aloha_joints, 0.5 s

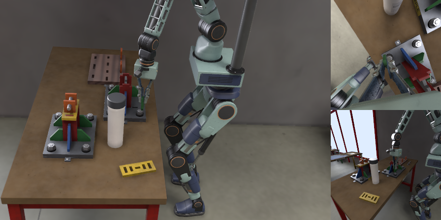R joints -20 28 18 125 -18 29 -25, 347 231 872, 1 0 -100, 98 -22 1, 9. Torso joints 363. Base. Camera 456 1716 1839, -12 -82 -56, -99 8 10
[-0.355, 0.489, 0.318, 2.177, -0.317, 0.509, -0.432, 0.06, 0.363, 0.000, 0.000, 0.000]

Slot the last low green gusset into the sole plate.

[-0.448, 0.453, 0.108, 2.221, -0.122, 0.467, 0.134, 0.00, 0.363, 0.000, 0.000, 0.000]
